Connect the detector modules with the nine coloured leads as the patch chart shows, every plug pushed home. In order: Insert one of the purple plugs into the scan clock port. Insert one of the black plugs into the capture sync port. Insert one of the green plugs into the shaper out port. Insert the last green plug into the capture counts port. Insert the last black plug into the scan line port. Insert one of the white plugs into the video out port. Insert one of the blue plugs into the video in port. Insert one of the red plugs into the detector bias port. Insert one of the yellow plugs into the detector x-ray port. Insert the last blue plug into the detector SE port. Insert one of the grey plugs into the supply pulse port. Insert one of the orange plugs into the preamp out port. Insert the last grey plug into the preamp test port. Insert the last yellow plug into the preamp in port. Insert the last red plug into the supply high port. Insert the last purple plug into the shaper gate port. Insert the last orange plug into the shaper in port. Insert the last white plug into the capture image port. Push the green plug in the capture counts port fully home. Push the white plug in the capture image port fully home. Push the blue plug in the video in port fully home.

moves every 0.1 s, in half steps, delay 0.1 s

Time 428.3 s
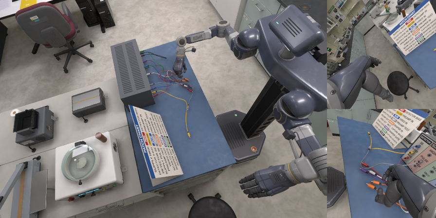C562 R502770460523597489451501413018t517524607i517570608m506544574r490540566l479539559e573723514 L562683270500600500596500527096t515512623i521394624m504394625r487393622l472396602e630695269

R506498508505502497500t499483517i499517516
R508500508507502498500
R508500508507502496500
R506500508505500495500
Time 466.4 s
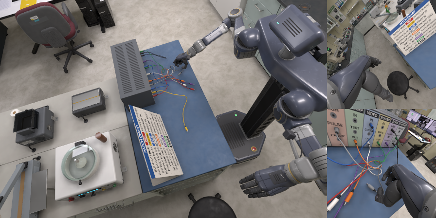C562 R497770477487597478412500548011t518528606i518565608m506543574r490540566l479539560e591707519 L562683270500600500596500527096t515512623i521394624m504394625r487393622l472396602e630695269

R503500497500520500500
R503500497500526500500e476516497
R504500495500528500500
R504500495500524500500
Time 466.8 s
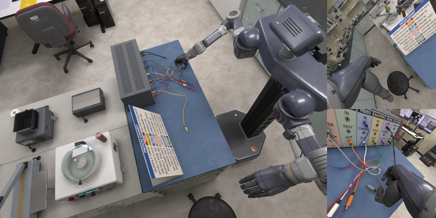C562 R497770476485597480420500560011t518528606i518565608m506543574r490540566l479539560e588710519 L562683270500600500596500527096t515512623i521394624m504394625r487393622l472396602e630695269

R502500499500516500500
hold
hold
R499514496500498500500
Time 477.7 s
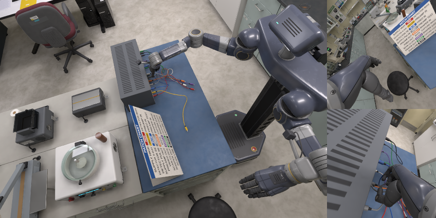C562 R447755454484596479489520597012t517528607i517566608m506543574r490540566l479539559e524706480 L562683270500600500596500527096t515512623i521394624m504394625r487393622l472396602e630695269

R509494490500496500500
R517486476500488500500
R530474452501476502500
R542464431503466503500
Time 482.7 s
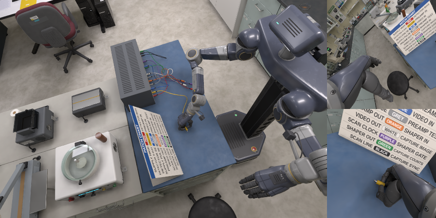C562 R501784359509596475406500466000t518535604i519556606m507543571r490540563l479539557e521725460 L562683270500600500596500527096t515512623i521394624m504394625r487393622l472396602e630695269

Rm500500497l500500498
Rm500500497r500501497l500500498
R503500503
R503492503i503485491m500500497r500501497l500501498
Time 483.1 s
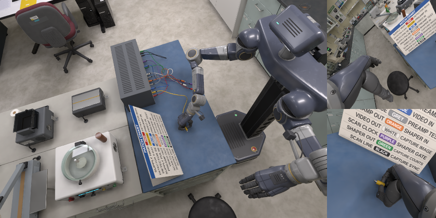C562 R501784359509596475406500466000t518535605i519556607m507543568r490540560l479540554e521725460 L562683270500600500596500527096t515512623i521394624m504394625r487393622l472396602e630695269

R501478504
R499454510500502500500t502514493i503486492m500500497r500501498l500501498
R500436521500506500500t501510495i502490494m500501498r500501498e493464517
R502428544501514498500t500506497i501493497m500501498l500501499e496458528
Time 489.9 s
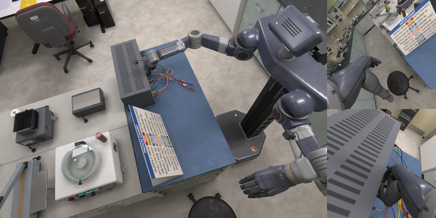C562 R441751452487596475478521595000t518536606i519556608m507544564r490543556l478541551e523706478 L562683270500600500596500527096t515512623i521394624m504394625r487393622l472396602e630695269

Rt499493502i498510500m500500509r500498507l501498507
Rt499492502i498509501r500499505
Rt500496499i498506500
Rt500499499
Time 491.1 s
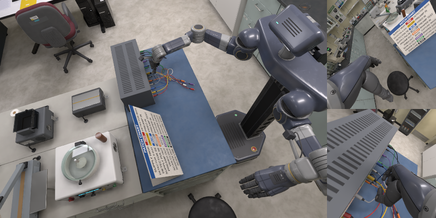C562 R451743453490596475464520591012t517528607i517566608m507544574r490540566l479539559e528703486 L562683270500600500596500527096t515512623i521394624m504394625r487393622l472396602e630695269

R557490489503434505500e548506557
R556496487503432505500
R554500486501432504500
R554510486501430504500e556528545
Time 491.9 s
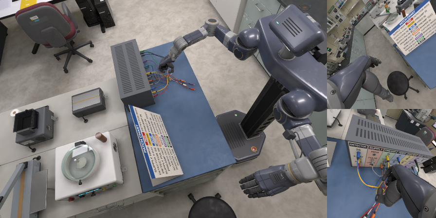C562 R476746447507597477402511516012t517528607i517566608m507544574r490540566l479539559e551712508 L562683270500600500596500527096t515512623i521394624m504394625r487393622l472396602e630695269

R554534484496432505500e548546514
R554534484496430505500e542544508
R554536484496430505500e533542501
R554536484495430503500
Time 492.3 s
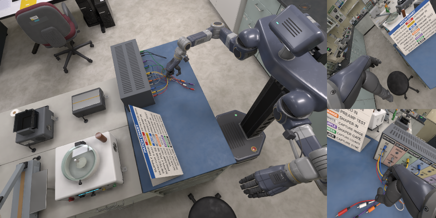C562 R488754443514597481407507464012t517528607i517566608m507544574r490540566l479539559e562721511 L562683270500600500596500527096t515512623i521394624m504394625r487393622l472396602e630695269

R556536487495430503500
R556536485495430503500
R556536485493432502500
R554536484494442500500e501522490
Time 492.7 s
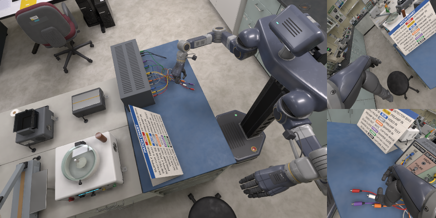C562 R500762440521597487438503422012t517528607i517566608m507544574r490540566l479539559e566730510 L562683270500600500596500527096t515512623i521394624m504394625r487393622l472396602e630695269

R552536486496456501500e504516493
R543528489498472499500
R531518492500486500500
R515508498
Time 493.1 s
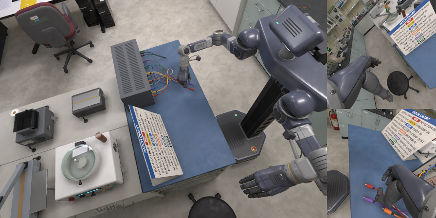C562 R510769437524597490463500407012t517528607i517566608m507544574r490540566l479539559e568735508 L562683270500600500596500527096t515512623i521394624m504394625r487393622l472396602e630695269

hold
R502500501
hold
R502502501
R507514496
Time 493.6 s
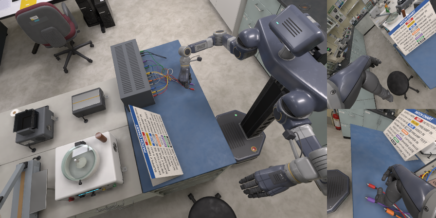C562 R511770437524597491463500407012t517528607i517566608m507544574r490540566l479539559e569736508 L562683270500600500596500527096t515512623i521394624m504394625r487393622l472396602e630695269

R513530491
R516542488
R518548488
R515542492e516516494
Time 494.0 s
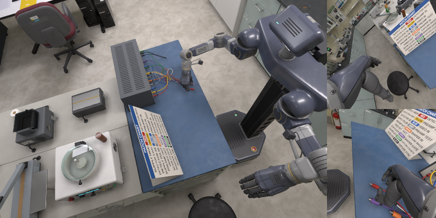C562 R514777434524597491463500407012t517528607i517566608m507544574r490540566l479539559e571739506 L562683270500600500596500527096t515512623i521394624m504394625r487393622l472396602e630695269

R511532497
R506522502
R505516504
R505514505t500503500i501495500
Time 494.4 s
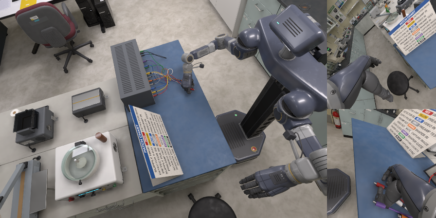C562 R516783433524597492464501407011t518529606i517566608m507544574r490540566l479539559e574742505 L562683269500600500596500527096t515512623i521394624m504394625r487393622l472396602e630695269

Rt500503500
R501504502
Rt499502501i500496501
Ri500496501
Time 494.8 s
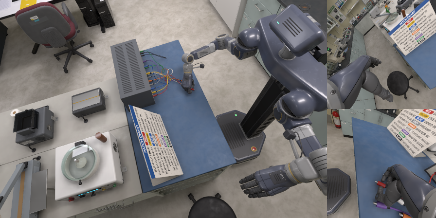C562 R516784434524597491463500407006t518531606i518561607m507544574r490540566l479539559e574743505 L562683270500600500596500527096t515512623i521394624m504394625r487393622l472396602e630695269

Rt499502501i500496501
Rt500503500i501495500
Rt500499500i500499500
Rt501506497i501494496m500500499r500500499l500501499
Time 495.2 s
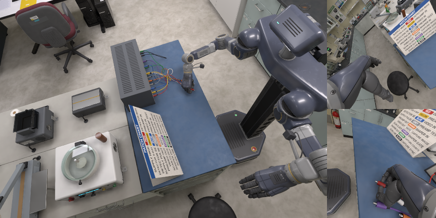C562 R516784433524597491463500407002t518533606i519557608m507544574r490540566l479539559e574743505 L562683270500600500596500527096t515512623i521394624m504394625r487393622l472396602e630695269

Rt501512494i502489493m500500497r500500497l501501498
Rt502518491i503485490l501500497
Rt502516492m500500497r500500497l501501497
Rt502516491i503484491m500500497r500500497
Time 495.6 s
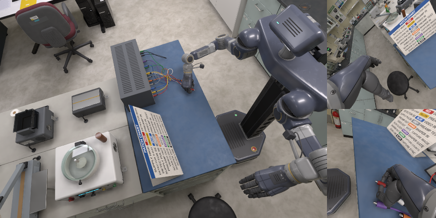C562 R516784434524597491463500407000t518535605i519556606m507544572r490540563l479539557e574743505 L562683270500600500596500527096t515512623i521394624m504394625r487393622l472396602e630695269

Rt502516492m500500497l500500498
Rm500500497r500500497l500500498
hold
Rm500500497r500501497l500501498
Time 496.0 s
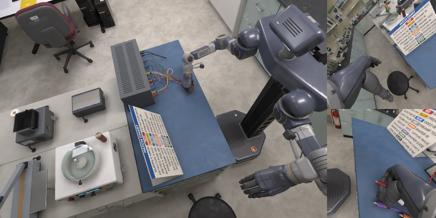C562 R516784434524597491463500407000t518535605i519556607m507544568r490540560l479540554e575743505 L562683270500600500596500527096t515512623i521394624m504394625r487393622l472396602e630695269

R501496502
R502486501t502516491m500500497r500501498l500501498
R499464502500502500500t502515492i503486491m500500497r500501498
R495440503500506500500t501510495i502490494l500501498
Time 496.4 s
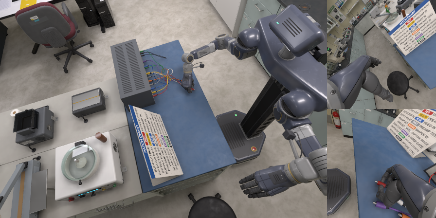C562 R516782434524597491463500407000t518535605i519556607m507544565r490541557l478541552e574742505 L562683270500600500596500527096t515512623i521394624m504394625r487393622l472396602e630695269

R486426504501518498500t500506497i501493496m500501498r500501499e485468517
R474424505502534499500r500501499e486462519
R465434507502548499500r500502499e491466516
R460450509503560497500t501507497
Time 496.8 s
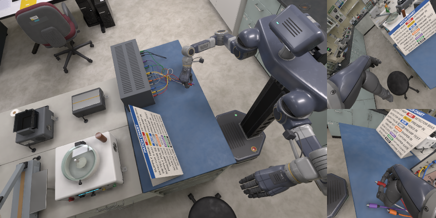C562 R511766434523597488446502416001t517535606i519556607m507545562r490542556l478542550e572736508 L562683270500600500596500527096t515512623i521394624m504394625r487393622l472396602e630695269

R457464511504568495500
R457470511504572495500t502508496i502492496
R458476509504572495500t502510495i502490495l500500501
R458480509503572497500t502512494i502489493e473474501
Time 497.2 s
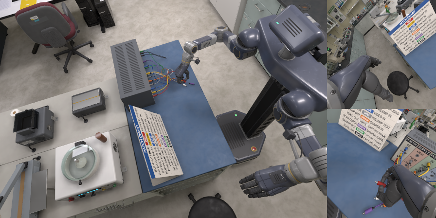C562 R501759436518596480412507453001t518535606i519556608m507545562r490543555l478542550e570730511 L562683270500600500596500527096t515512623i521394624m504394625r487393622l472396602e630695269

R460486509501572496500t502514493i502487492e466476497
R462490510500572494500t502515491i502486490e457480490
R464490511500572494500t503517490i500484489e449484483
R466490511500572494500e445484480
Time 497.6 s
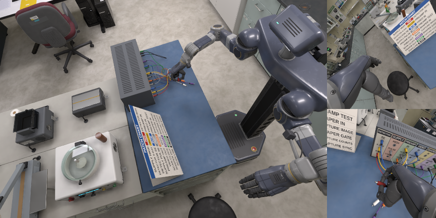C562 R492756438509596473401511506000t517535605i519556607m507545562r490544555l478542551e563726510 L562683270500600500596500527096t515512623i521394624m504394625r487393622l472396602e630695269

R472492511499572496500e444486476
R478490512497572495500e446488472
R484490514497572495500e447490468
R485492515497572495500e448492464
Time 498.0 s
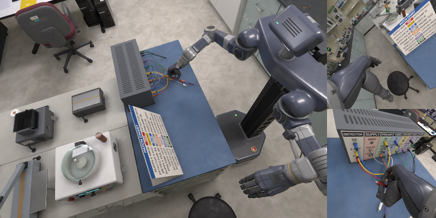C562 R485754440497595470419515556000t518535605i519556607m507545562r490544555l478542551e551723505 L562683270500600500596500527096t515512623i521394624m504394625r487393622l472396602e630695269

R478492512497570495500e446488462
R463492506495566496500e442462463
R448492502496556499500t502515492i502486491e443438465
R438492499498542499500i503485490e449452459
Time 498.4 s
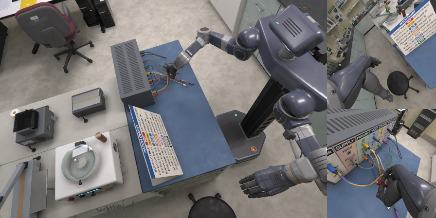C562 R477752442485595472457520588000t518535605i519556607m507545562r490544555l478542551e540718497 L562683270500600500596500527096t515512623i521394624m504394625r487393622l472396602e630695269

R443492496498526499500t503516491i503484490e461478460
R457494496498512499500e475488472
R475496499
R491498502t502513493i503488492l501500500
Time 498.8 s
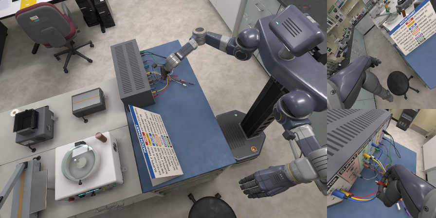C562 R466751441481595474473521594000t518535606i519556607m507545562r490544555l478542551e531711490 L562683270500600500596500527096t515512623i521394624m504394625r487393622l472396602e630695269

Rt501508496i502492495l501500499
Rt501507497i502493496
hold
Rt501507497
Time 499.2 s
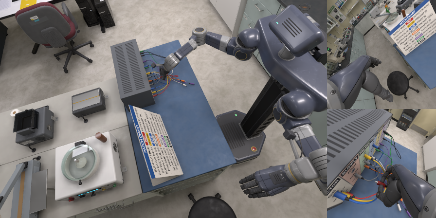C562 R465751441481594473473521594001t518535606i520556608m507545562r490544555l478542550e531711489 L562683270500600500596500527096t515512623i521394624m504394625r487393622l472396602e630695269

hold
hold
hold
R487500496501502498500
R469500493502504494500
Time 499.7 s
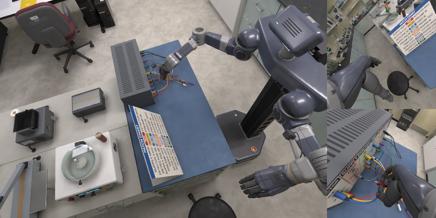C562 R465751441481594473473521594001t518535606i520556608m507545562r490544555l478542550e531711489 L562683270500600500596500527096t515512623i521394624m504394625r487393622l472396602e630695269

R453500489502506492500
R447500487503506490500
R456500487502504492500t501508496i500492495l500500501
R471498492501504496500t502510495i501490494
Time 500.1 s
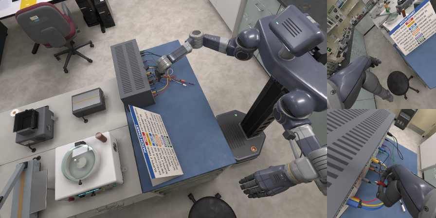C562 R456751439486596476478521595001t518535606i520556608m507545562r490544555l478542550e524709480 L562683270500600500596500527096t515512623i521394624m504394625r487393622l472396602e630695269

R488498499t502509496i501491495
Rt501507497i500493496
R501500502i498492495
Ri499492495
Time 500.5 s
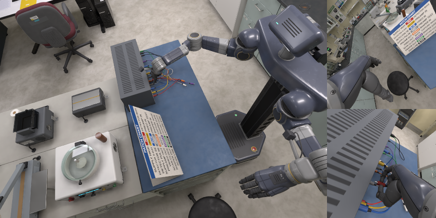C562 R452751438487596476480521596001t518535606i521556608m507545562r490544555l478542551e522708475 L562683270500600500596500527096t515512623i521394624m504394625r487393622l472396602e630695269

Ri500493496
hold
hold
hold
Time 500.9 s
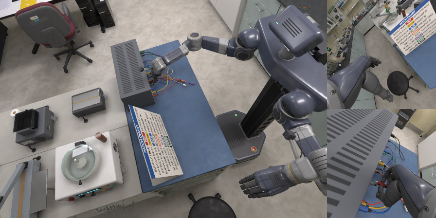C562 R451752438487596476480521596001t518535606i519556608m507545562r490544555l478542551e522708475 L562683270500600500596500527096t515512623i521394624m504394625r487393622l472396602e630695269

hold
hold
hold
hold
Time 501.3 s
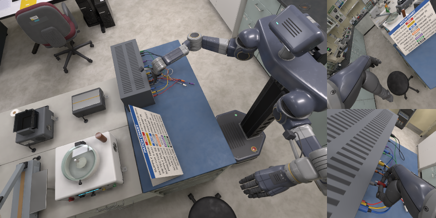C562 R452752438487596476480521596001t518535606i519556608m507545562r490544555l478542551e522708475 L562683270500600500596500527096t515512623i521394624m504394625r487393622l472396602e630695269

hold
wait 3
R494498500499492502500e498490499
R484498498498486506500
R484498498498490506500
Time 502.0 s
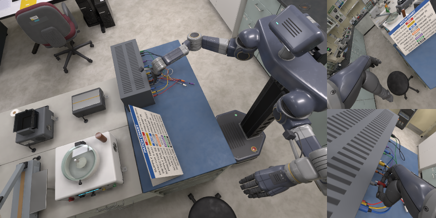C562 R451752438487596476477521595001t518535606i519556608m507545562r490544555l478542551e522707476 L562683270500600500596500527096t515512623i521394624m504394625r487393622l472396602e630695269

R488498497
R490498497
R490498497
R493498496
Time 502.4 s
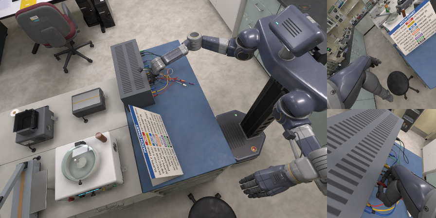C562 R447751437486596475473521594001t518535606i519556608m507545562r490544555l478542551e522707475 L562683270500600500596500527096t515512623i521394624m504394625r487393622l472396602e630695269

R493498496t502508496i502492495
R491498493t502510495i502490494
R490500491t502512494i502488492
R488500490t502513494i503487492
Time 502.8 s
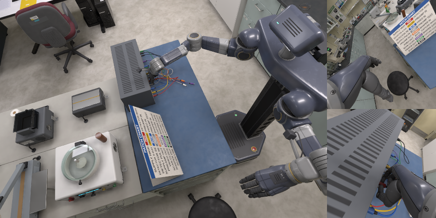C562 R446751436486596475473521594001t518535605i519556608m507545562r490544555l478542551e521707473 L563682270500600500596500527096t515512623i521394624m504394625r487393622l472396602e630695269

R488500490t503514493i503485490
R487498488t504516492i502483488
R486498490i504484489
hold
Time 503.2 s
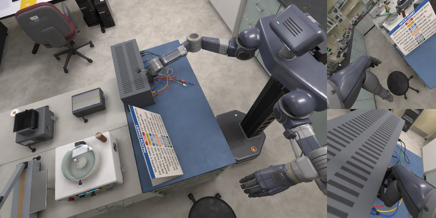C562 R445751436486596475473521594000t516536605i519556607m507545562r490544555l478542551e520706471 L563682270500600500596500527096t515512623i521394624m504394625r487393622l472396602e630695269

hold
hold
hold
R502498499
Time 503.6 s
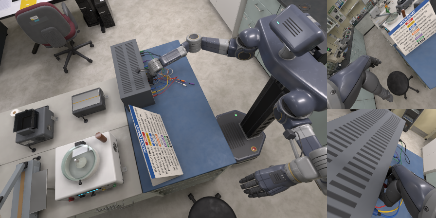C562 R444751436486596475473521594000t516536605i519557607m507545562r490544555l478542551e520706470 L562682270500600500596500527096t515512623i521394624m504394625r487393622l472396602e630695269

R511498505
R511498505
Rt503514493i503485490
Rt502509496i502489494l500500499
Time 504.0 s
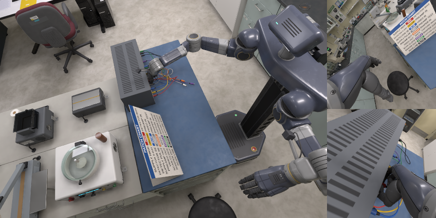C562 R445751436486596475472521594000t518536605i519556607m507545562r490544555l478542551e521707472 L562683270500600500596500527096t515512623i521394624m504394625r487393622l472396602e630695269

hold
Rt501508496i502491494l501500500
Rt500503498i501497498l500500501
Rt500499500i500501500
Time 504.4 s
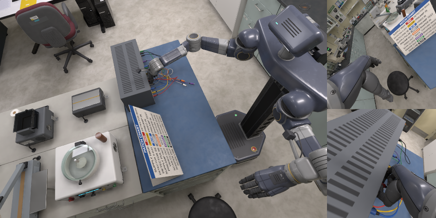C562 R445751436486596475472521594000t519535606i519556608m507545562r490544555l478542550e521707473 L562683270500600500596500527096t515512623i521394624m504394625r487393622l472396602e630695269

Rt500498500i500502500
Rt500497501i500503500
Rt499496501i499504500
Rt498493501i498507500m500499505r500498504l501499503
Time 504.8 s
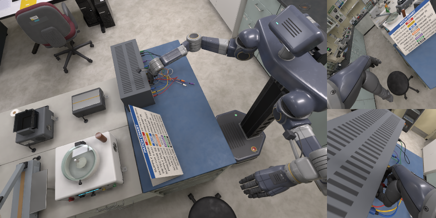C562 R446751436486596475472521594004t519533606i519559608m507545562r490544555l477542551e521707473 L562683270500600500596500527096t515512623i521394624m504394625r487393622l472396602e630695269

Rt499497500m500498507
Rm500498508r500498507l501499503
Rm499500506r500499503l501498504
R504498501m499501505
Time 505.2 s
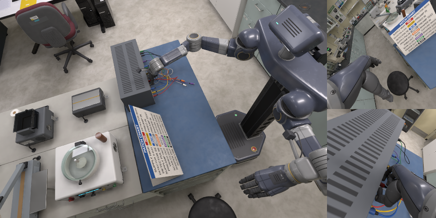C562 R446751436486596475473521594011t518528607i517566608m507543569r490541560l478541554e521707473 L562683270500600500596500527096t515512623i521394624m504394625r487393622l472396602e630695269

R510490503r500500502l501499503
R515482504500498500500m500500502r500500503l500500502
R526470503500494500500r500500502l500500502
R539462501500488500500r500500502e509482526
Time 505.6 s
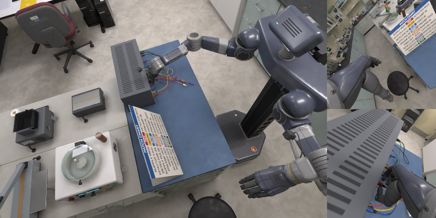C562 R447749436486596475472521594011t518529607i517566608m506544574r490541563l479539558e521706474 L562683270500600500596500527096t515512623i521394624m504394625r487393622l472396602e630695269

R553464488502474501500l500500501e517482536
R562474478503458503500
R564482470503444503500r500499501
R564492464503434503500
